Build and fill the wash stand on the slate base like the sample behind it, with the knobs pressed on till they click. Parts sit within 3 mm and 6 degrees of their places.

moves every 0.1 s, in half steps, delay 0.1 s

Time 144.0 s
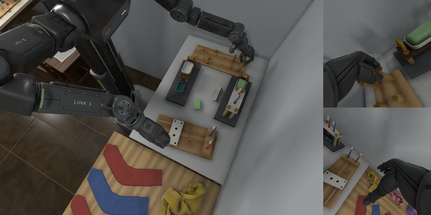C566 R484660298500600500589500454081t513490603i518589604m503590605r489590602l476588586e407566301 L601718416500600500407500536008t513470604i520450605m505448605r492466551l483467546e513655453

hold
Lr500500498l500500498
L496496503
L496490503
L496484503t500490496r500499498l500499499
L498476502
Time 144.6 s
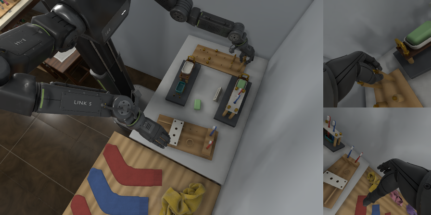C566 R484660298500600500589500454081t513490603i518589604m503590605r489590602l476588586e407566301 L601717416500600500407500536008t513470604i520450605m504448605r492466549l482467544e513655453

L492468499498502500500
L481458493498508500500
L459454483500514500500
L432452471500520500500
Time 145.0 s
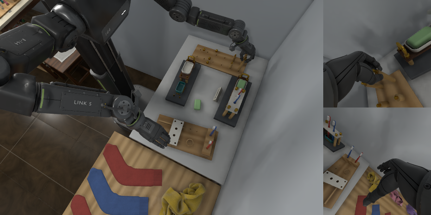C566 R484660298500600500589500454081t513490603i518589604m503590605r489590602l476588586e407566301 L600712416500600500407500537008t513470604i520450605m504448605r492465548l482466543e511657455

L406458459500524500500
L388464450500528500500m501507497r499499499l500499500
L379472443500530500500
L377476441498532502500
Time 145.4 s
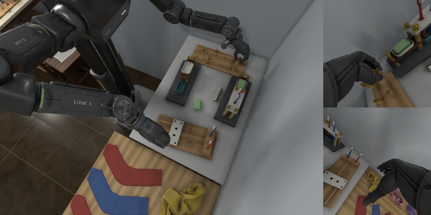C566 R484660298500600500589500454081t513490603i518589604m503590605r489590602l476588586e407566301 L585705408501600500413501550008t513470604i520451605m505448605r491465547l482466543e500667461

L377482441498534502500
L377484441498536502500
L375488442500538502500
L375490442500538502500
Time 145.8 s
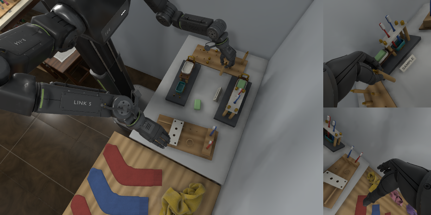C566 R484660298500600500589500454081t513490603i518589604m503590605r489590602l476588586e407566301 L567702400501600500423501564009t513470604i520451605m506448605r491464547l482465543e493671463

L375494442500538502500
L374496440498538502500
L374500440498538502500
L374502440498536500500e476510502
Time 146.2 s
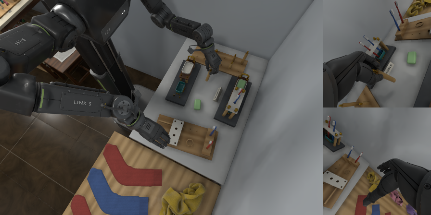C566 R484660298500600500589500454081t513490603i518589604m503590605r489590602l476588586e407566301 L546700390500600500439500579009t513470604i520451605m506448605r491464547l482465543e486674465

L375506442498534500500e487506504
L377510443500534500500
L384516446500530502500
L394524451500528502500e488504492
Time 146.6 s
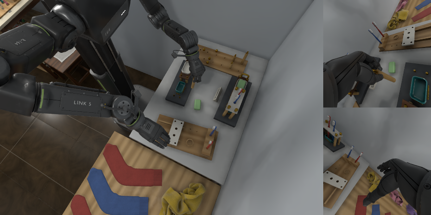C566 R484660298500600500589500454081t513490603i518589604m503590605r489590602l476588586e407566301 L525701380501600500456501590009t513470604i520451605m506448605r491464547l482465543e482676465

L417530463498522502500t502489497i499504499m499507497r500499500l500499499e500500498
L445534477498516502500e505498503
L472532490498510502500
L489524498
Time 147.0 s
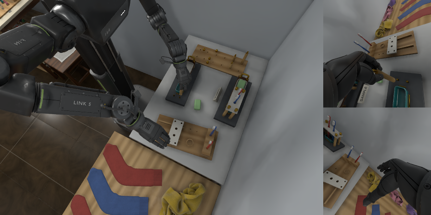C566 R484660298500600500589500454081t513490603i518589604m503590605r489590602l476588586e407566301 L510706372500600500469500595009t513470604i520450605m505448605r491464547l481465543e481676464

hold
L498506502
hold
hold
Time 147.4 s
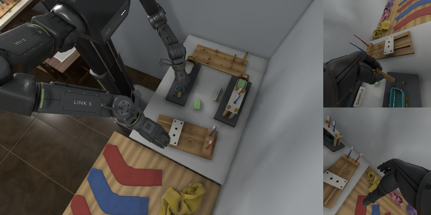C566 R484660298500600500589500454081t513490603i518589604m503590605r489590602l476588586e408566301 L509709372500600500471500596008t514470604i520450605m505448605r491464547l481465542e481676465

hold
Lt500490497
hold
hold
hold
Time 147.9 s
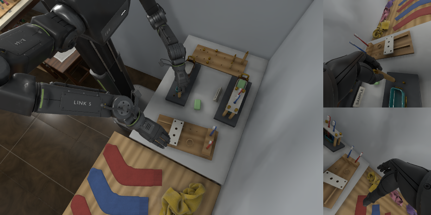C566 R484660298500600500589500454081t513490603i518589604m503590605r489590602l476588586e407566301 L509709372500600500471500596009t514470604i520450605m505448605r491464547l481465542e481676465

hold
L501498504
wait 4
L499500506498500498500
L499502508495500497500
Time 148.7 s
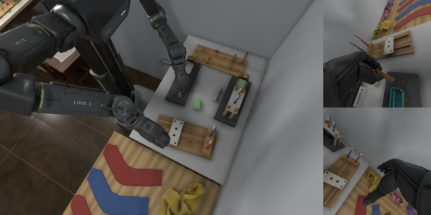C566 R484660298500600500589500454081t513490603i518589604m503590605r489590602l476588586e407566301 L509709372500600500471500596009t513470604i520450605m505448605r491464547l481465542e481676465

L499504508
L501504506
L501506504t499490497
L500510502
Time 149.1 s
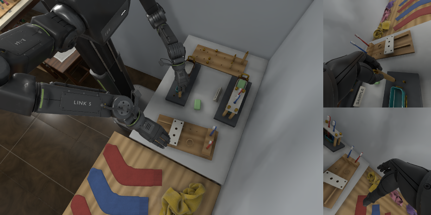C566 R484660298500600500589500454081t513490603i518589604m503590605r489590602l476588586e407566301 L509710373501600498471502596009t513470604i520450605m505448605r491464547l481465542e480677466

L498512502
L498512502
L498498502
hold
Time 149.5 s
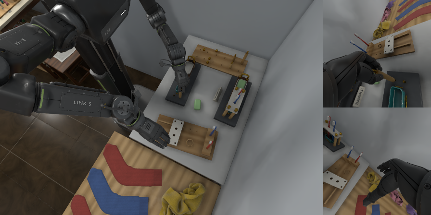C566 R484660298500600500589500454081t513490603i518589604m503590605r489590602l476588586e407566301 L510711373501600497471503596008t513470605i520451605m505448605r491464547l481465542e480677466

hold
hold
hold
hold
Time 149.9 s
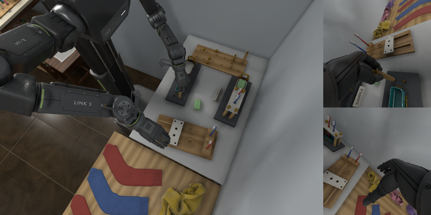C566 R484660298500600500589500454081t513490603i518589604m503590605r489590602l476588586e408566301 L510711372501600498471502596008t513471605i520451605m505448605r491464547l481465542e480677466

hold
L496496503
L496494501502500498500
L494494501
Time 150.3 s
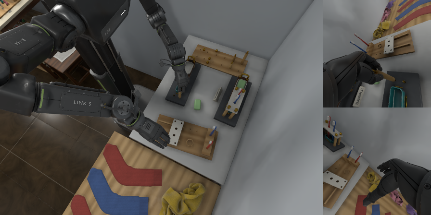C566 R484660298500600500589500454081t513490603i518589604m503590605r489590602l476588586e407566301 L509711372501600498471502596008t513471605i520451605m505448605r491464547l481465542e480677466

L496494501502500498500
hold
L498498502t500489496
hold
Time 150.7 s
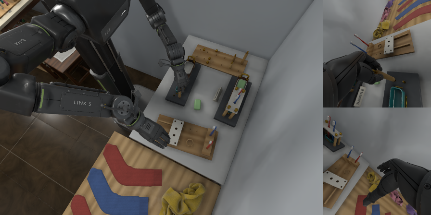C566 R484660298500600500589500454081t513490603i518589604m503590605r489590602l476588586e407566301 L509710372502600499471502596008t513471605i520451605m505448605r491464547l481465542e480677466

hold
hold
L501498504502500498500
L501500504
L500504502
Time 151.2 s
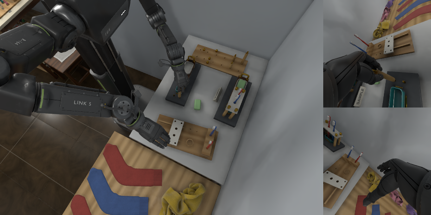C566 R484660298500600500589500454081t513490603i518589604m503590605r489590602l476588586e408566301 L509710372503600499471502596008t513471604i520451605m505448605r491464547l481465542e480677466

L498508502
L498510502
L498512502
L500512502
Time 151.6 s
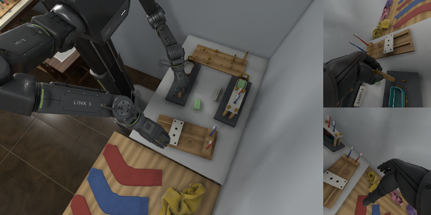C566 R484660298500600500589500454081t513490603i518589604m503590605r489590602l476588586e407566301 L509711372503600500471501596008t513471604i520451605m505448605r491464547l481465542e479677466

L498512502
L499510504
L499510504
L501510504
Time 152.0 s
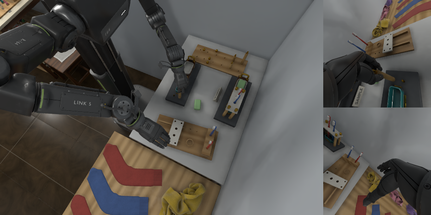C566 R484660298500600500589500454081t513490603i518589604m503590605r489590602l476588586e407566301 L509713372503600500471501596008t513471604i520451605m505448605r491464547l481465542e479677466

L500510502
hold
L498502502
hold
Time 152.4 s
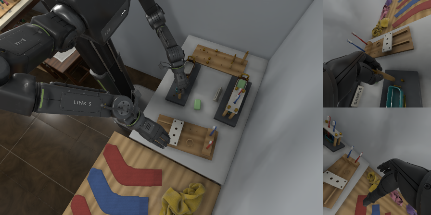C566 R484660298500600500589500454081t513490603i518589604m503590605r489590602l476588586e408566301 L509715372503600499471501596008t513470604i520451605m505448605r491464547l481465542e479677466

hold
L499500504t500494498i499502499m500503498
L499498504t500499500i500501500m500501500
Lt500501500i500499500m500499500
L500496502t500501500i500498500m500498500
L500488502t500502500i500497500m500498500
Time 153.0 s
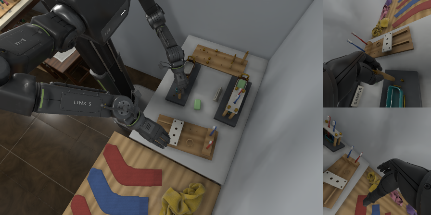C566 R484660298500600500589500454081t513490603i518589604m503590605r489590602l476588586e408566301 L509715372503600500471501596011t513472605i520451605m505447605r491464547l481465542e479677466

L500474502t500503500i500497500m500497500
L498454502t500506500i500494500m500495500r500502502l500501503
L503442506m500497500r500501502
L516446513500492500500r500502505l501502505
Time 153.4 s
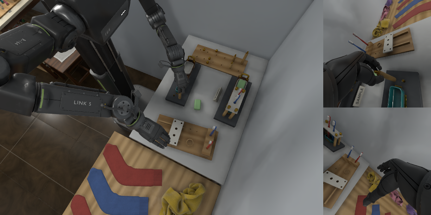C566 R484660298500600500589500454081t513490603i518589604m503590605r489590602l476588586e408566301 L509711372503600500471501596018t512475605i520446605m505444605r491464548l481465543e479677466

L538460524500486502500r500500504l501501502
L568474541500478502500r500500502l501502503
L592482556498472502500t500502500i500498501m500499501r500500502
L611488569498466500500
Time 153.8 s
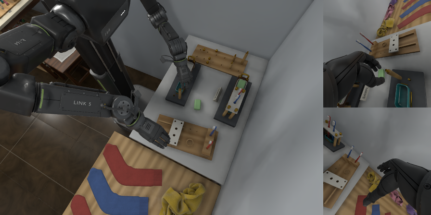C566 R484660298500600500589500454081t513490603i518589604m503590605r489590602l476588586e408566301 L514704375502600500465501594024t512479605i520443605m505442605r491465552l482467547e482676467

L620490573500464500500t500501500i500499500r500500502l500500501
L624494577500462500500r500500502
L626494574500460500500l500499501
L626498574500458500500
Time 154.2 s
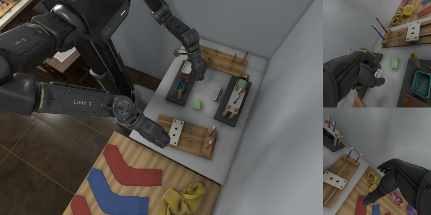C566 R484660298500600500589500454081t513490603i518589604m503590605r489590602l476588586e407566301 L534702387502600500447501585026t512480605i520442605m505441606r491466554l482468549e487673471

L626498574500456500500
L624500577500456500500
L624500577500456500500
L624502577500458500500
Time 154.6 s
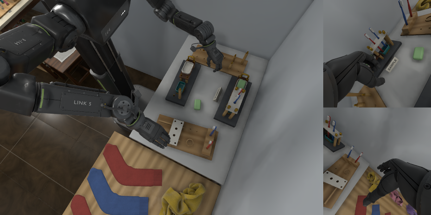C566 R484660298500600500589500454081t513490603i518589604m503590605r489590602l476588586e407566301 L556702399501600500427501569026t512480605i520442605m505441606r491466555l482467550e492671473

L624504577502458500500
L624504575502458500500
L624506575502458498500
L624508575500460498500
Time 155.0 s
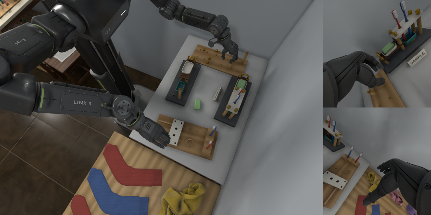C566 R484660298500600500589500454081t513490603i518589604m503590605r489590602l476588586e407566301 L577703411500600500413500549026t512480605i520441605m505441606r491466555l482467550e499667471

L622510573500462498500
L615512568500466500500
L601516560502470500500
L575518546502476500500
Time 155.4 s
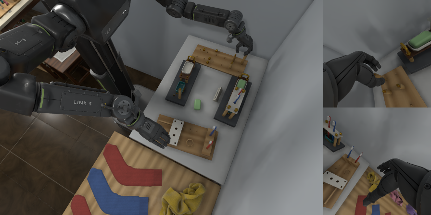C566 R484660298500600500589500454081t513490603i518589604m503590605r489590602l476588586e407566301 L598704423499600499404499528026t512480605i520441605m505441606r491466555l482467550e509659465

L545520529502482498500
L521518515
L505514507
L498508502
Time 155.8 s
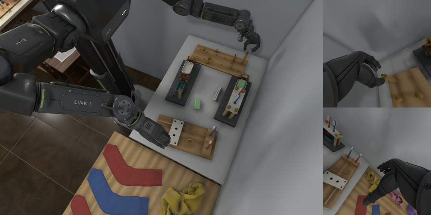C566 R484660298500600500589500454081t513490603i518589604m503590605r489590602l476588586e407566301 L608708429499600500401499517026t512480605i520441605m505441606r491466555l482467550e516652460

L498504500
L498502500
hold
hold
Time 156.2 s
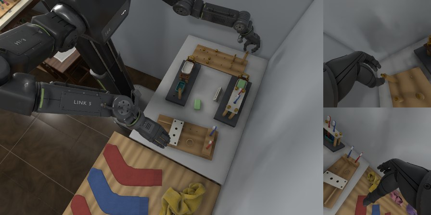C566 R484660298500600500589500454081t513490603i518589604m503590605r489590602l476588586e407566301 L609709430500600500401500516026t512480605i520441605m505441606r491466555l482467550e516652459

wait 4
L496498501
hold
hold
L496498503
hold
hold
L496504503
L497514505
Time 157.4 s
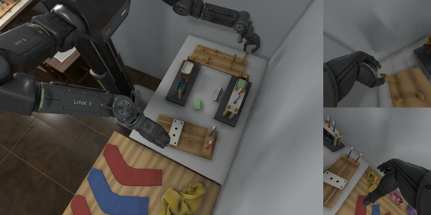C566 R484660298500600500589500454081t513490603i518589604m503590605r489590602l476588586e407566301 L608709430500600500401500516026t512480605i520441605m505441606r491466555l482467550e516652459

L496528503
L496540503
L496538501
L496530503
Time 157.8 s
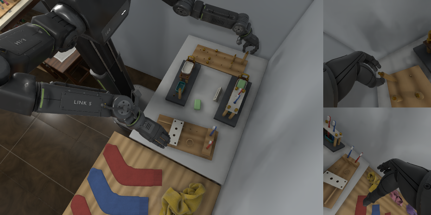C566 R484660298500600500589500454081t513490603i518589604m503590605r489590602l476588586e407566301 L608713430500600500401500516026t512480605i520441605m505441606r491466555l482467550e516652458

L496516503
hold
hold
Lt500497500i500502500m500504500
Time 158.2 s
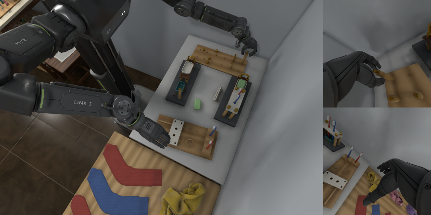C566 R484660298500600500589500454081t513490603i518589604m503590605r489590602l476588586e407566301 L608718430500600500401500517026t512480605i520441605m505441606r491466555l482467550e517650456

Lt500495500i500505500m500506500
Lt500495500m500506499
Lt500495500i500505500m500506499
Lt500495500i500505500m500506500
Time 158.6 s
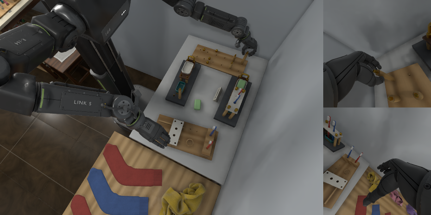C566 R484660298500600500589500454081t513490603i518589604m503590605r489590602l476588586e407566301 L608718430500600500401500516018t512476605i520445605m505446606r491466555l482467550e517650456

Lt500495500i500505500
Lt500500499i500505500m500499500
Lt500498499i499501500m500502499
Lt501492498i499502499m500504498
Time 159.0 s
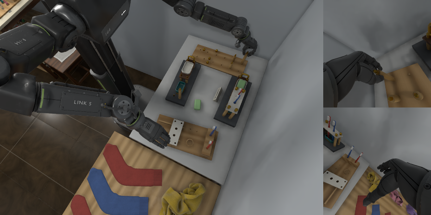C566 R484660298500600500589500454081t513490603i518589604m503590605r489590602l476588586e407566301 L608718430500600500401500516011t512474605i521450606m505450606r491466555l482467550e517650456

Lt501488497i499503498m500506498r500500497l501500498
Lt501489497m500505498
Lt501491497i499505498
Lr500500498l501500498
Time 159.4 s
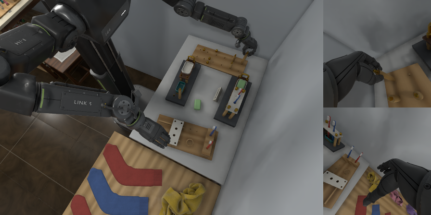C566 R484660298500600500589500454081t513490603i518589604m503590605r489590602l476588586e407566301 L608718430500600500401500516009t513472604i520450605m505450605r491466553l482467548e517650456

Lt500491498r500500498
hold
Li499504499r500500498l500500498
hold
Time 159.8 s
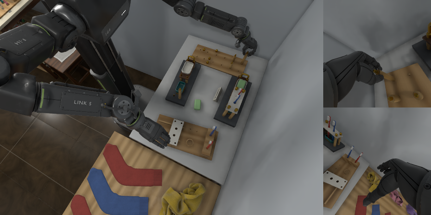C566 R484660298500600500589500454081t513490603i518589604m503590605r489590602l476588586e407566301 L608718430500600500401500516009t513472605i520450605m505451605r492466551l483467546e517650456

L496494503
L498490502t500491497r500499498l500499499
L498482502
L498474502
L492458501500502500500
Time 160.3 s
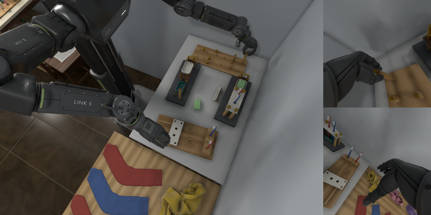C566 R484660298500600500589500454081t513490603i518589604m503590605r489590602l476588586e407566301 L608717430500600500401500516009t513472605i520450605m505451605r492465549l482466544e517651456

L480436503500508500500
L458418503498514500500r500499499l500499499
L427410502498522500500t500490497i499505499m500506498
L398414499500528500500t500489496i499506498
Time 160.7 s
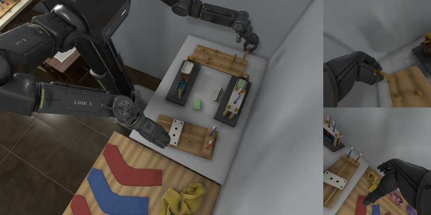C566 R484660298500600500589500454081t513490603i518589604m503590605r489590602l476588586e407566301 L606707430500600500402500520009t513472605i520450605m505451605r492465548l482466544e514655463

L379424494500532500500t500488496m499507497
L368438485500536502500
L365450478500540502500e447522572
L363458470500544502500e461500583
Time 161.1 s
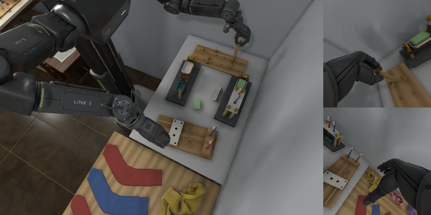C566 R484660298500600500589500454081t513490603i518589604m503590605r489590602l476588586e407566301 L588694429501600500407501536009t512472604i520450605m505451605r492464547l482465543e503663477

L364466462498546502500e479476595
L363474456498548502500e495458594
L362480452499550504500e500462573
L366486447499550504500e505464554
